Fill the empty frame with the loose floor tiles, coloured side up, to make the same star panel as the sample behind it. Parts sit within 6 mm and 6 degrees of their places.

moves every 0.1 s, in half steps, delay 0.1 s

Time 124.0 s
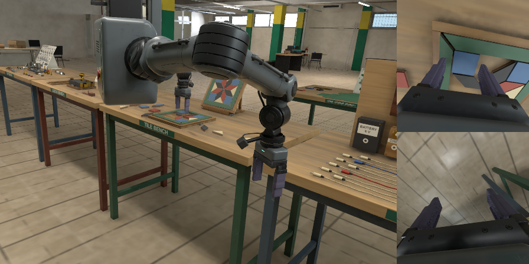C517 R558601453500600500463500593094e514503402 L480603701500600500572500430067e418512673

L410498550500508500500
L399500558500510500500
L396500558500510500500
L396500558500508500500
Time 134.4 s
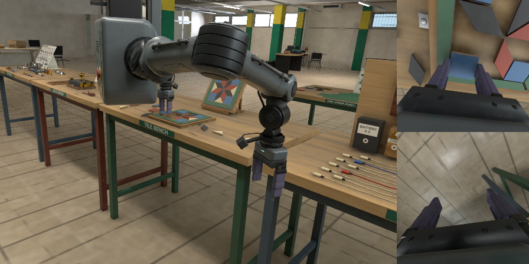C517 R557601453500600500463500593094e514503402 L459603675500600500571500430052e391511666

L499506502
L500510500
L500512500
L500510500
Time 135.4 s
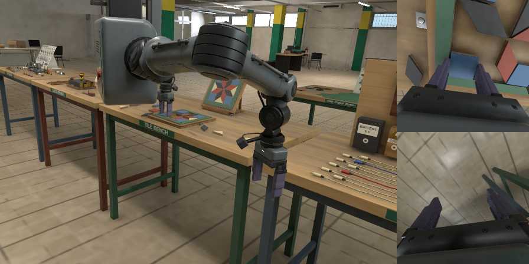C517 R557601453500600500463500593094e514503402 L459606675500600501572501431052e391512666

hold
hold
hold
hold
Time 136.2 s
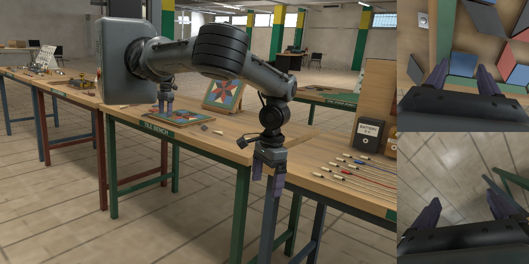C517 R557601453500600500463500593094e514503402 L459604676500600501573501431059e391512666

L412496533499458502500
L397504541498448499500
L402510539498450499500
L429514529500464500500
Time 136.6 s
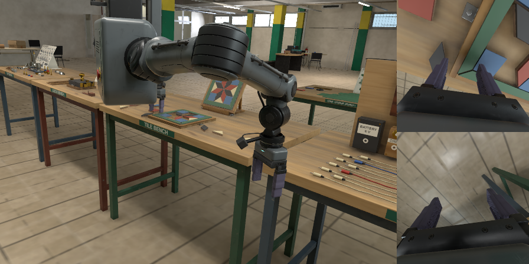C517 R557601453500600500463500593094e514504402 L443603682500600500589500455059e379507659

L461512517500480500500
L484504507500492500500
hold
L500500500
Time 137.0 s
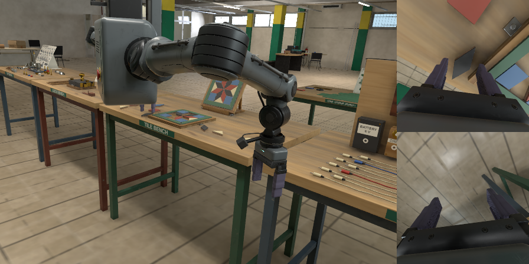C517 R557601453500600500463500593094e514504402 L432605686500600500596500472059e374504655

hold
hold
L500500500500500500490
hold
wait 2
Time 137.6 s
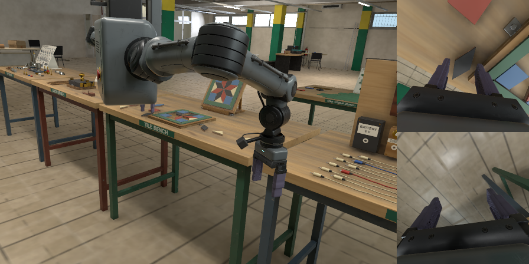C517 R557601453500600500463500593094e514504402 L432605686500600500596500472049e374504655

hold
L503504504
L503508506500502500500
L502510505
L502512501
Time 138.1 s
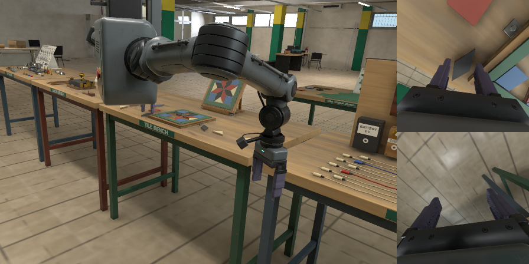C517 R557601453500600500463500593094e514504402 L432606687500600500596500472049e375504656

L500514500
L500514500
hold
hold
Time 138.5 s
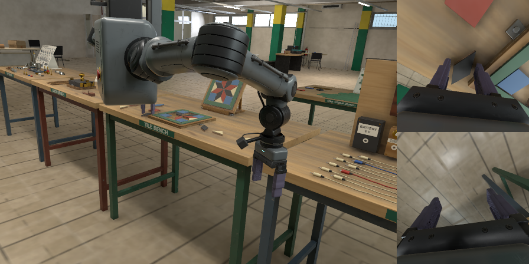C517 R557601453500600500463500593094e514504402 L432609687500600500596500471049e376505657

hold
L500500500500500500460
L500500500500500500460
L500500500500500500460
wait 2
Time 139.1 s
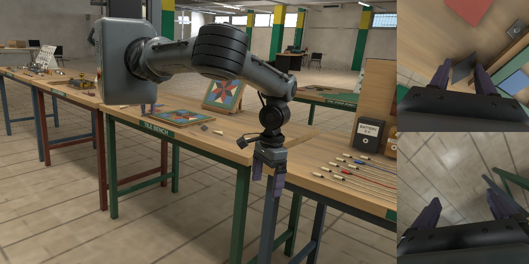C517 R557601453500600500463500593094e514504402 L432609687500600500596500471044e376505657

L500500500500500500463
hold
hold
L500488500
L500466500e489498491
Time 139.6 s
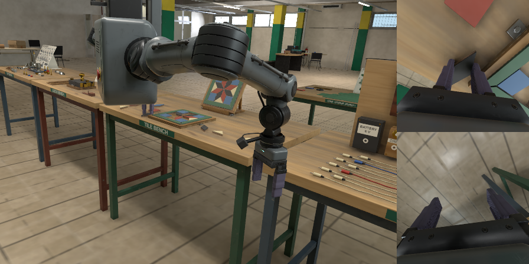C517 R557601453500600500463500593094e514504402 L432609687500600500596500471036e376505657

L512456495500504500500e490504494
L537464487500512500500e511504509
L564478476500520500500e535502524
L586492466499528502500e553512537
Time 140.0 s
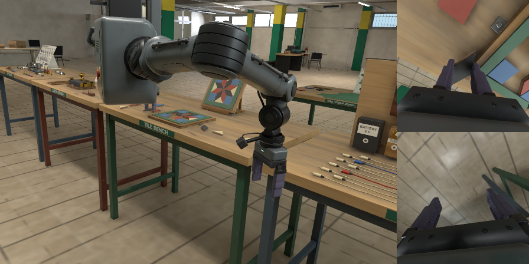C517 R557601453500600500463500593094e514503402 L438601685500600500594500466036e375505656

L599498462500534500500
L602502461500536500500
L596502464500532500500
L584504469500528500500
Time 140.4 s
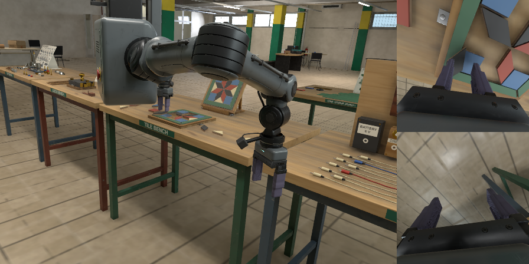C517 R557601453500600500463500593094e514504402 L459601677500600500582500443037e388510665

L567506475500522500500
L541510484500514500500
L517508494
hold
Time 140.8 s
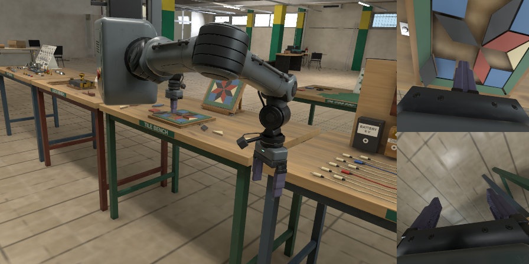C517 R558601453500600500463500593094e514503402 L471602673500600500573500432000e401517670

hold
L451492514500486500540
L406486528500472500540
L401488529500472500540
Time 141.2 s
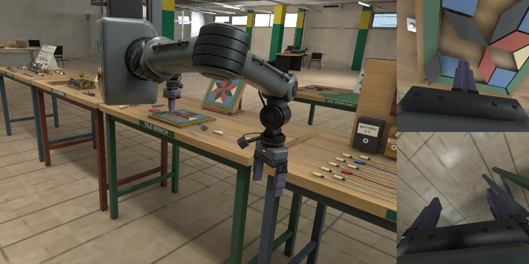C517 R558600453500600500463500593094e514504402 L465601675500600500578500438000e398515669

L428496522500480500540
L466500511500490500540
L492500502500496500540
hold
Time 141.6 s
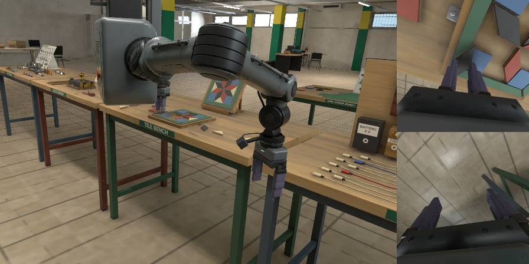C517 R558601453500600500463500593094e514504402 L452600679500600500585500448039e385507663

L500500500500500500500
L500500500
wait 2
L499508502
L499516502
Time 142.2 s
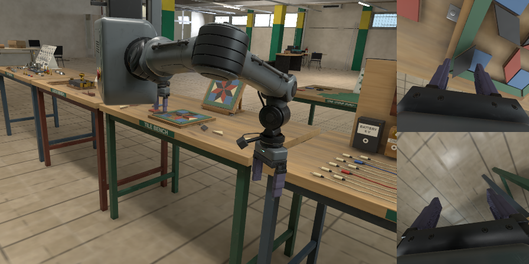C517 R557601453500600500463500593094e514504402 L452600679500600500585500448050e385507663

L500518500
L500514500
L500508500
hold
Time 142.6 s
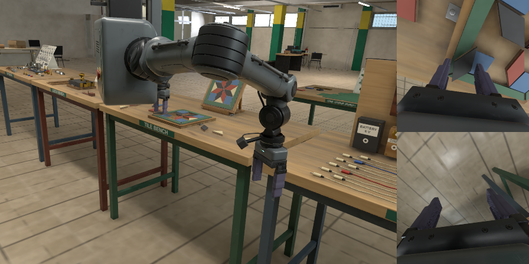C517 R557601453500600500463500593094e514504402 L452604679500600500585500448050e386507663

hold
L500500500500498500460
L500500500500498500460
L500500500500500500460
hold
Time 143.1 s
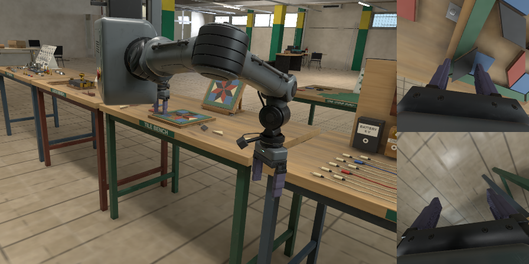C517 R557601453500600500463500593094e514504402 L452604679500600500586500449050e386508663

hold
L500500500500500500461
L500498500
L500484500
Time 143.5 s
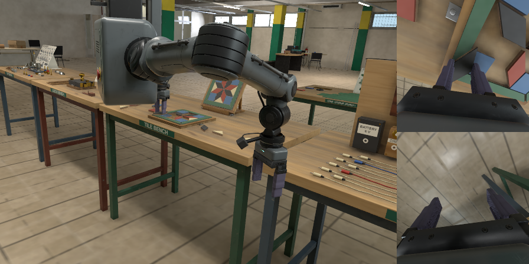C517 R557601453500600500463500593094e514504402 L452604679500600500586500449036e386508663

L508472498500502500500
L549482482500516500500
L590500463500530500500
L592510462500530500500
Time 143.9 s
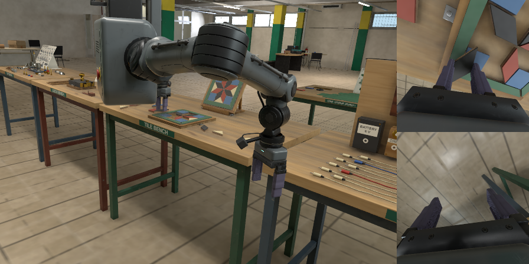C517 R557601454500600500463500593094e514504402 L456600677500600500583500444036e388509665

L570514470500522500500
L536510486
hold
hold
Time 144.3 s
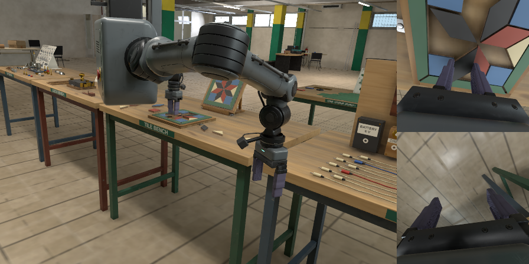C517 R558601453500600500463500593094e514503402 L471603671500600500573500432036e401517670

L500498500500502500500
hold
L500500500
hold
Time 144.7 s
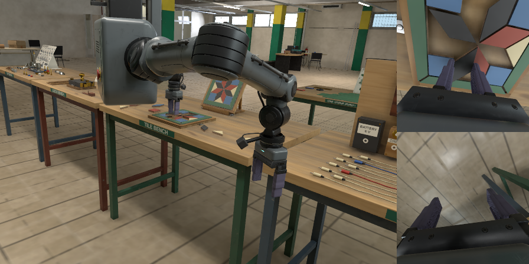C517 R557601453500600500463500593094e514504402 L471603671500600500572500431036e401517670

L498504499
L498508499
L500512500
L500512500
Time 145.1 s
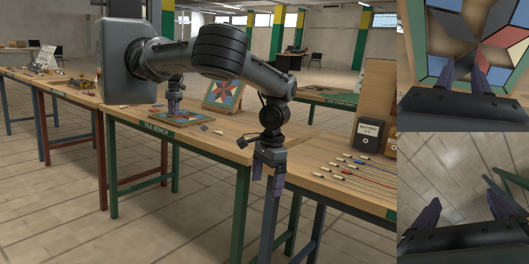C517 R557601453500600500463500593094e514504402 L471604671500600500572500431036e401517670

L500510500
L500508500
hold
hold
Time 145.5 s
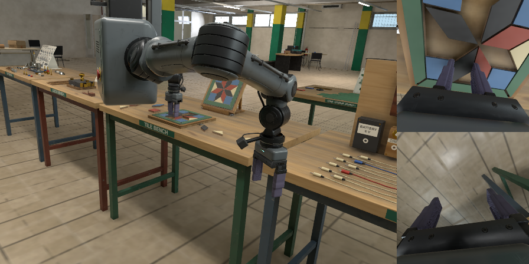C517 R557601453500600500463500593094e514504402 L471606671500600500572500431036e402517670

hold
L500500500500500500515
hold
hold
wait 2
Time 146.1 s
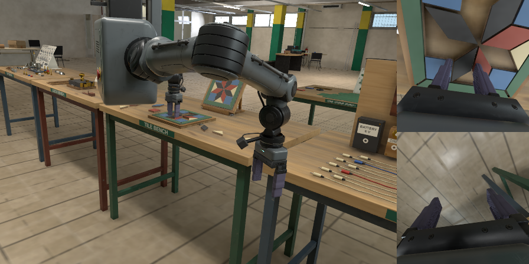C517 R557601453500600500463500593094e514504402 L471606671500600500572500431051e402517670

hold
L500494500
L500484500
L512480491500498500500
L529488473500494500500
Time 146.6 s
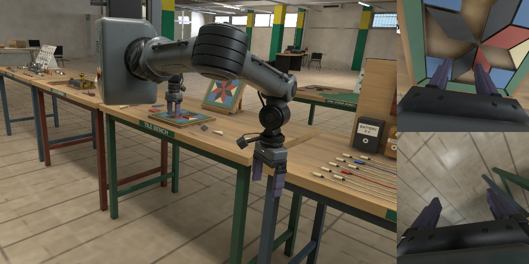C517 R557601453500600500463500593094e514504402 L471604671500600500572500431051e401517670

L544496458500490500500
Re498500499 L552498453500488500500e553510512
L552500453500488500500e558498512
L555498451500486500500e566498509
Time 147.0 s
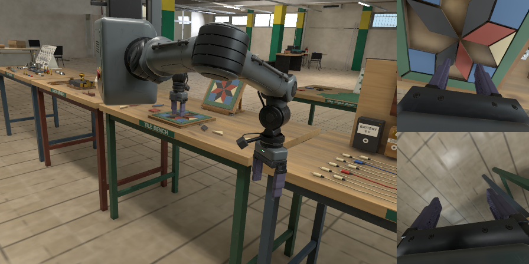C517 R558601453500600500463500593094e514504402 L479603663500600500577500436051e409520672

L567500439500484500500e583496508
L579502425498480499500e601486504
L587500418498478499500e617474497
Re501496503 L585498422500480500500e620462487
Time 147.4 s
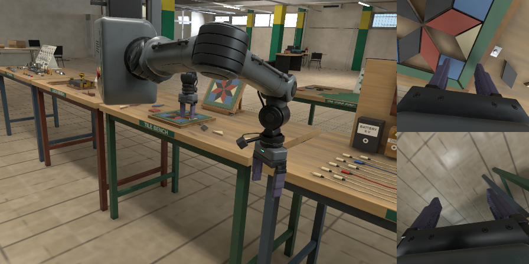C517 R557601453500600500463500593094e514503402 L494603650500600500584500446051e427518673

L576502430500482500500e612454476
Re497510496 L563508441500484500500e590460475
L545512457498488499500e567480475
L528514470500492500500
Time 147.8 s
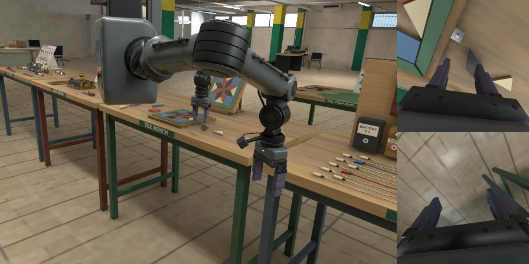C517 R558600453500600500463500593094e514503402 L511604634500600500591500459051e452510669

L515508486
hold
hold
hold
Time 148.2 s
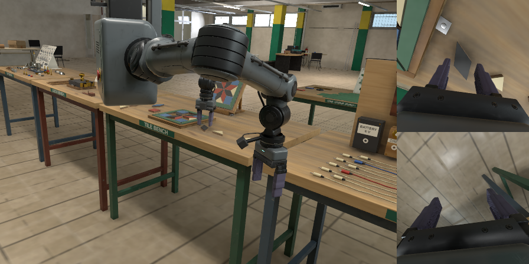C517 R558601453500600500463500593094e514504402 L515605630500600500592500462051e458509667

L499508502
L499516502
L499518502
L500516500498500499500
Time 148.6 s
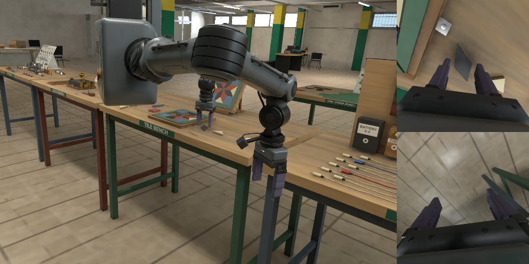C517 R557601453500600500463500593094e514504402 L515607631500600500592500462051e458510667

hold
hold
hold
L502500501500500500460
L500500500500500500460
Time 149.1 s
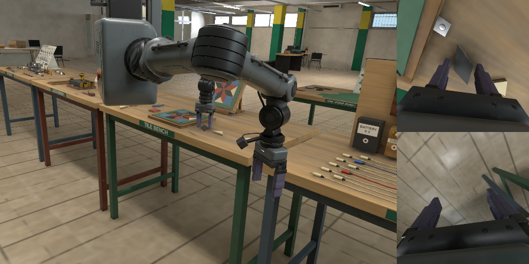C517 R557601453500600500463500593094e514504402 L515609631500600500592499462051e457511667

L500500500500500500460
L500500500
hold
L500500500500500500463
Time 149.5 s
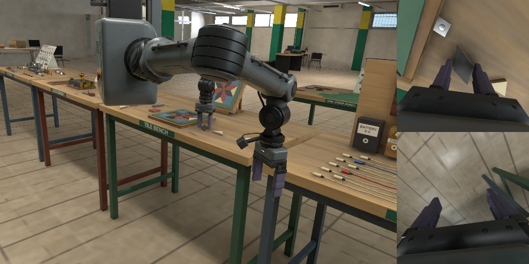C517 R557601453500600500463500593094e514504402 L515609631500600500592499462037e457512667

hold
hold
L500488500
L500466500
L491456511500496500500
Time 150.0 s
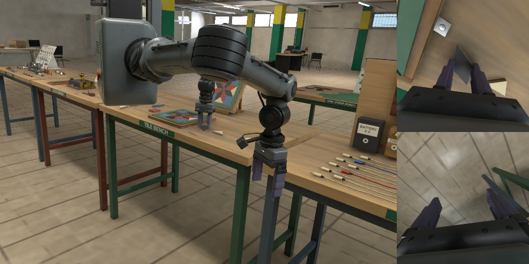C517 R557601453500600500463500593094e514504402 L515608631500600500592499462036e457511667

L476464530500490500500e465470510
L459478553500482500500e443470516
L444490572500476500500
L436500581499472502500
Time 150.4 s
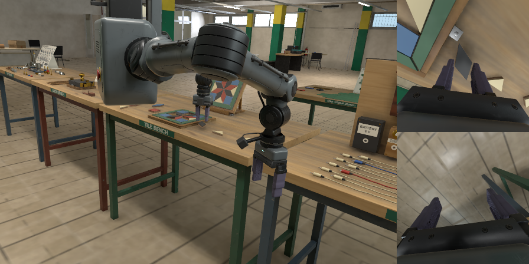C517 R558601453500600500463500593094e514504402 L510601637501600500595499469037e449505669

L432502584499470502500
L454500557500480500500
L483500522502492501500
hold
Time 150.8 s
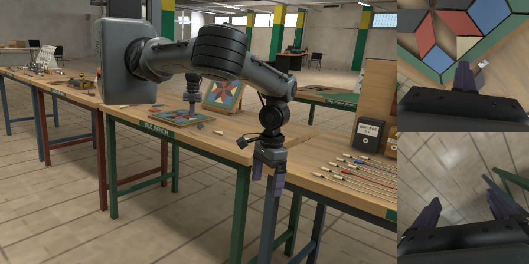C517 R557601454500600500463500593094e514504402 L497601653500600499599499488000e430509673

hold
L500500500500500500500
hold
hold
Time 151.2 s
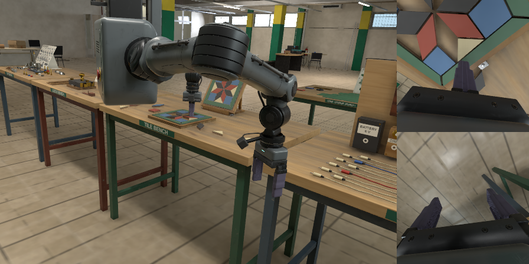C517 R557601453500600500463500593094e514504402 L497601653500600500599500489000e430509673

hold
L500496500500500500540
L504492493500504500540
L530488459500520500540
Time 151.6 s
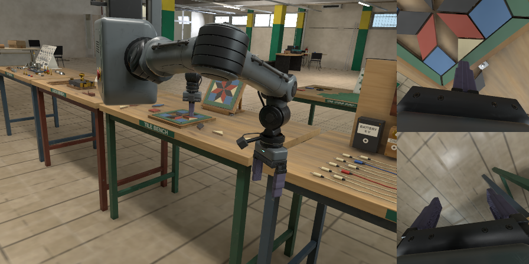C517 R557601453500600500463500593094e514504402 L497600653500600500599500489000e430509673

L553488426500536500540
L555492423500538500540
L542496441500530500540
L519500470
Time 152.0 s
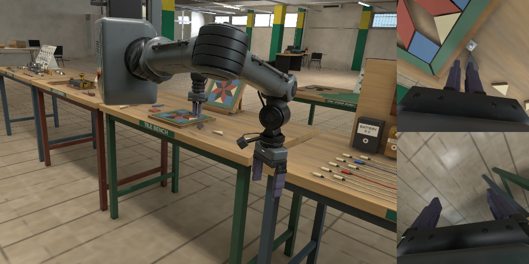C517 R558601453500600500463500593094e514504402 L506598641500600500595500468022e443506671

L505502491500504500500
L500500500
hold
L500502500501500498500
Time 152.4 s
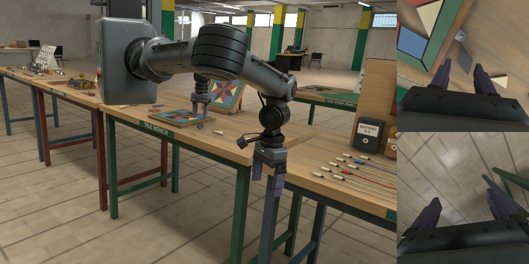C517 R557601453500600500463500593094e514504402 L508598637500600500592500461047e448506670

L504522493507502492500e505502498
L507538488510502487500
L505528491508502491500
hold
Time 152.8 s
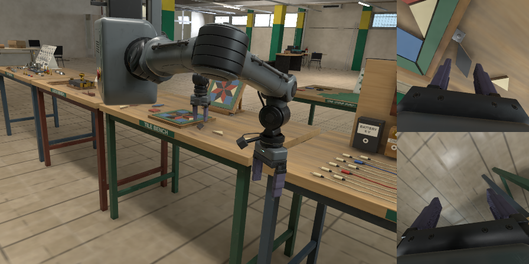C517 R557601453500600500463500593094e514504402 L509602636505600504592497460047e448507670

hold
L499500502
L498502499
L500510500498500499500
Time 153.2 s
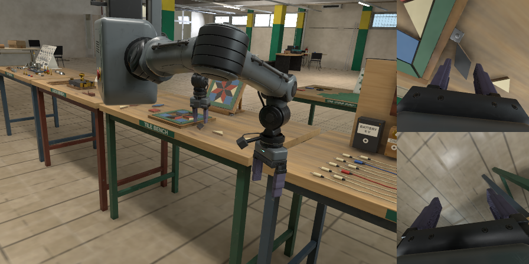C517 R557601453500600500463500593094e514504402 L509604636507600506592496460047e449507670

L500516500497500496500
L500514500
L500512500
L502512501
